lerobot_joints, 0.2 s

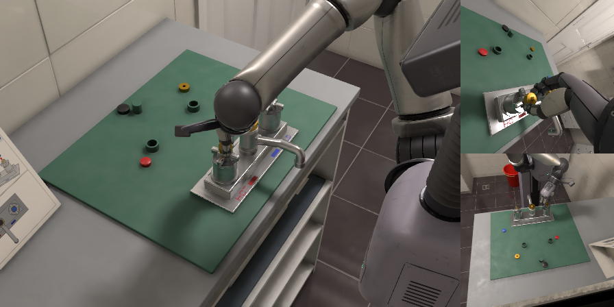R joints 151 25 48 119 -71 -90 134, 411 -113 124, 0 0 -100, 40 -92 0, 20, tips 14 22 105, 20 56 105, 4 54 105, -8 36 47. Torso joints 612. Camera 148 544 815, 26 -66 -71, -93 -37 1
{"j1.pos": 151.4, "j2.pos": 25.4, "j3.pos": 47.9, "j4.pos": 119.3, "j5.pos": -70.6, "j6.pos": -89.8, "j7.pos": 134.4, "grip.pos": 25, "thumb_x.pos": 13.6, "thumb_y.pos": 22.2, "thumb_z.pos": 104.6, "index_x.pos": 20.1, "index_y.pos": 56.1, "index_z.pos": 105.2, "middle_x.pos": 4.3, "middle_y.pos": 54.0, "middle_z.pos": 105.3, "ring_x.pos": -8.4, "ring_y.pos": 36.0, "ring_z.pos": 46.6, "t1.pos": 611.9}

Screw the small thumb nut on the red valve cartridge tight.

{"j1.pos": 152.5, "j2.pos": 28.5, "j3.pos": 48.3, "j4.pos": 122.8, "j5.pos": -74.9, "j6.pos": -87.0, "j7.pos": 128.2, "grip.pos": 30, "thumb_x.pos": 13.5, "thumb_y.pos": 19.9, "thumb_z.pos": 104.6, "index_x.pos": 20.1, "index_y.pos": 59.6, "index_z.pos": 105.1, "middle_x.pos": 4.3, "middle_y.pos": 57.5, "middle_z.pos": 105.3, "ring_x.pos": -8.3, "ring_y.pos": 35.7, "ring_z.pos": 47.4, "t1.pos": 611.9}
